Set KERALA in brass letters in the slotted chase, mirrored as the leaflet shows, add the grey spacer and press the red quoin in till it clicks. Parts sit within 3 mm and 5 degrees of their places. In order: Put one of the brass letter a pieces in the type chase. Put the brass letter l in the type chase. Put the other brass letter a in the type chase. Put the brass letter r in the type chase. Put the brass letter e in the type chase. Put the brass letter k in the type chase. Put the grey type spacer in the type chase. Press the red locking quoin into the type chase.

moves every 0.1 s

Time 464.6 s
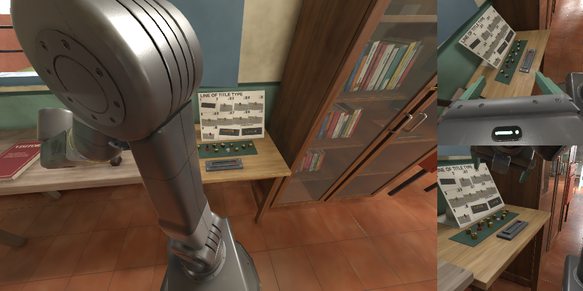C542 R441580357561555557553526419110e479508288

R501500500500500500460
R501500500502501502460
R502501501504502505460
R504503502508505510500
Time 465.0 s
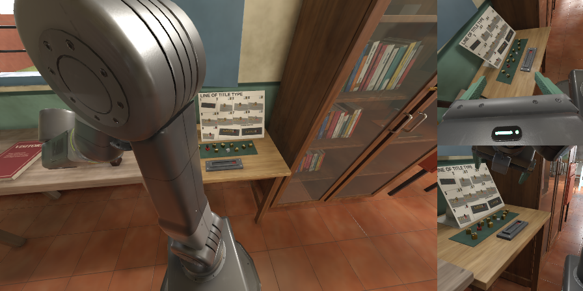C542 R442581357560555558550532419096e480508288

R506504502513509516460
R508506503517512522460
R509507503519515526464
R510507504519517529500
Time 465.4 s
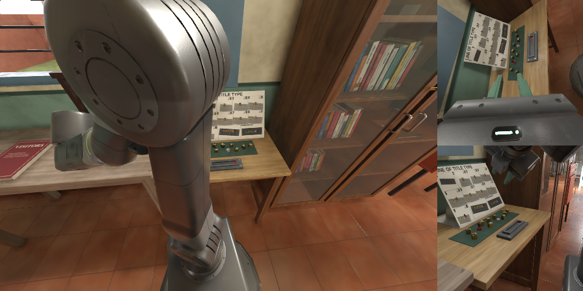C542 R445583358552559562517564425031e486508286

R510508504518517530500
R510508504517518530500
R510508504516520530500
R510508504514521530500
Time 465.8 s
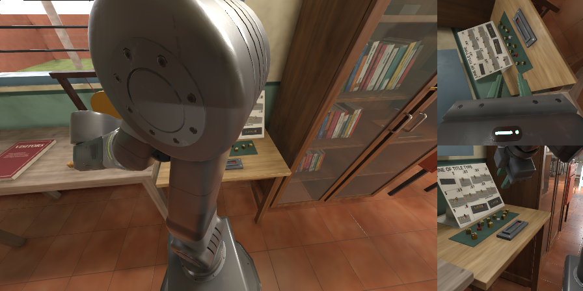C542 R449587360542564564466577446031e494509282

R510509504513522530500
R510509504512522530500
R511509504510523529500
R511508504509524529500
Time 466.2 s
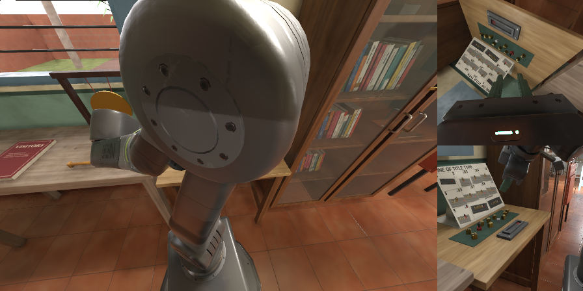C542 R453590362535570563426561473031e499510278

R511509505508525529500
R511509505508526528500
R511510504507526528500
R511510504506527527500
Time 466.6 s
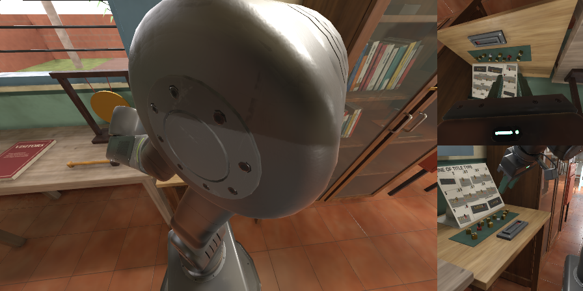C542 R459595364526577559403520517031e502510273

R512510505504528527500
R512510505503528526500
R513510505503528526500
R513511505503529526500
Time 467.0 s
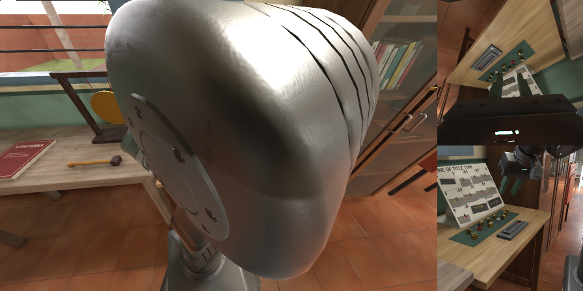C542 R464600366518583553419481556031e501511269

R513511505502530525500
R513511506501530524500
R513511506500530524500
R514512506499530525500
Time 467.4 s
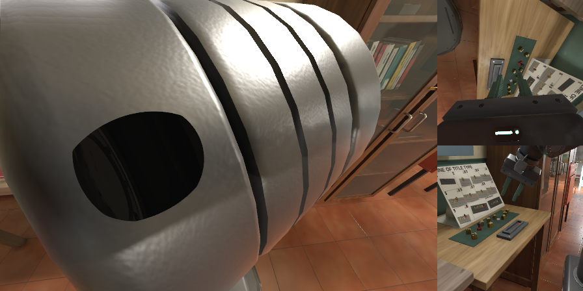C542 R470605369508588547463458583031e497511267

R515512506499530525500
R515513506499530524500
R515513506499529524500
R517514507499529524500
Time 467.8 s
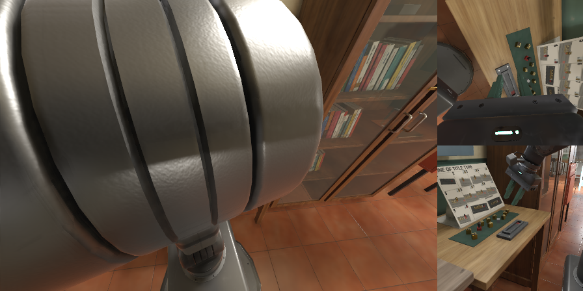C542 R476610371495589545519457588031e491510267

R518514508499530524500
R518515508500530525500
R519516508501529525500
R521518508502529524500
